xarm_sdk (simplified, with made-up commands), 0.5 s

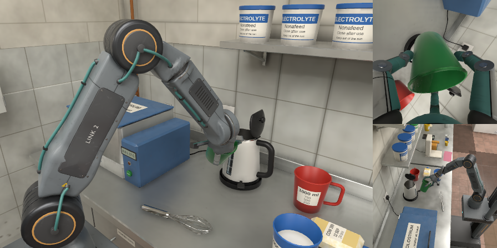R 624 -70 227, 68 39 -62, 62 13 77, 87, tips 0 -55 146, 44 25 146, -43 24 146. Camera -118 -526 659, 71 60 -37, 64 -77 0
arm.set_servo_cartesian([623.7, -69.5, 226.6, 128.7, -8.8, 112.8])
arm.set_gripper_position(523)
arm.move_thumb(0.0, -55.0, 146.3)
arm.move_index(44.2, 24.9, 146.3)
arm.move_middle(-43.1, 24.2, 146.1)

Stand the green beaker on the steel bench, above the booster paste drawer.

arm.set_servo_cartesian([540.4, -177.4, 159.2, 147.1, 6.4, 122.4])
arm.set_gripper_position(436)
arm.move_thumb(0.0, -43.0, 145.6)
arm.move_index(28.0, 15.7, 143.9)
arm.move_middle(-27.9, 16.2, 144.0)
